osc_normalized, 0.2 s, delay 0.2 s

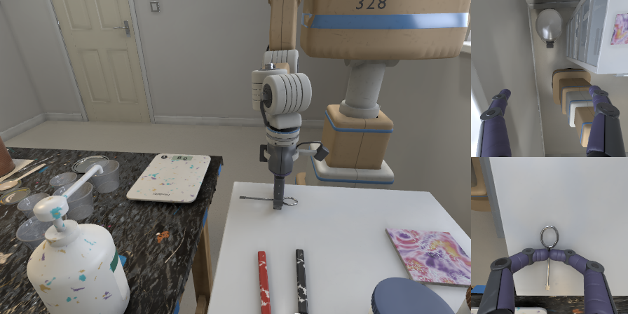R 467 -288 153, 0 0 -100, 100 -4 0, 0, tips 0 -9 129, 0 7 130. L 455 280 416, 0 0 -100, 0 -100 0, 126, tips 0 75 146, 0 -74 147. Camera 914 -324 514, -87 -10 -49, -11 99 -1

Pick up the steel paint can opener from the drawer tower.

[-0.023, -0.021, -0.006, -0.001, 0.000, 0.159, 0.99, 0.000, 0.000, 0.000, 0.000, 0.000, 0.000, 0.000, 0.000, 0.000, 0.000, 0.000, 0.000, -1.00, 0.000, 0.000, 0.000, 0.000, 0.000, 0.000]
